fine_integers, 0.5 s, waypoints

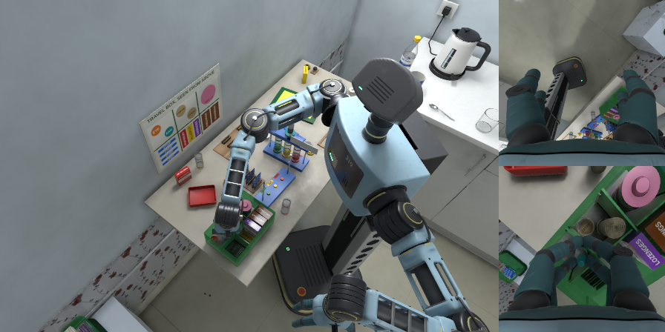R 492 -1 79, 1 -27 -96, -99 11 -4, 0, tips 18 -5 130, 19 8 130, -19 13 131, -19 -15 131. L 323 400 319, 0 -1 -100, 94 -34 0, 112, tips 19 66 131, 19 -66 131, -19 -66 131, -19 66 131. Base. Camera 546 508 1190, -15 -55 -82, -97 24 1
49192,-58,7867,19582,-22089,3132,0,1818,-529,13041,1857,796,13032,-1857,1308,13112,-1857,-1535,13099,32258,39978,31878,25704,17955,-127,11170,1856,6610,13104,1857,-6614,13101,-1857,-6614,13101,-1857,6612,13102,0,0,0

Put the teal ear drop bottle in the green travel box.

49511,-17,7670,19483,-21825,2557,0,1817,-302,12947,1857,467,12889,-1857,765,12979,-1857,-990,12989,32241,40011,31867,25708,17958,-143,11170,1856,6610,13104,1857,-6614,13101,-1857,-6614,13101,-1857,6613,13101,10,10,2
